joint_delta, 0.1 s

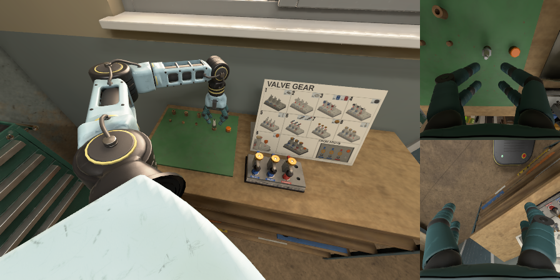R joints -5 135 22 118 -44 80 125, 376 -262 305, 0 0 -100, 0 100 0, 112, tips 19 -66 131, 19 66 131, -19 66 131, -19 -66 131. L joints 82 81 -87 98 -91 85 -32, 438 439 104, -1 -1 -100, 66 -75 0, 33, tips 19 25 131, 19 -24 131, -19 -24 131, -19 24 131. Torso joints 691. Base. Head 51 50. Camera 101 61 566, 40 50 -77, 78 -63 0

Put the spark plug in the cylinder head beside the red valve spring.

L496504501483497495484499t500500500i500501500m500500500 B500500500
